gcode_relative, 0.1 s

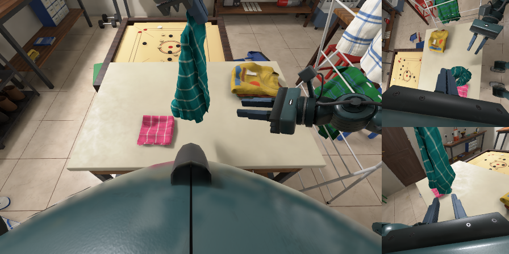R 406 -140 1004, 41 82 -40, 89 -45 0, 30. L 456 -18 1206, 39 -44 -81, -88 8 -47, 2. Base. Head 0 55. Camera 101 0 1352, 57 0 -82, 0 -100 0

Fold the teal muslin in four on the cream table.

T1 G91 G1 X-1.0 Y1.4 Z0.5 A-0.2 B0.0 C-0.7 S29.9
T2 G91 G1 X0.0 Y-0.1 Z0.0 A-0.4 B1.0 C1.8 S0.1
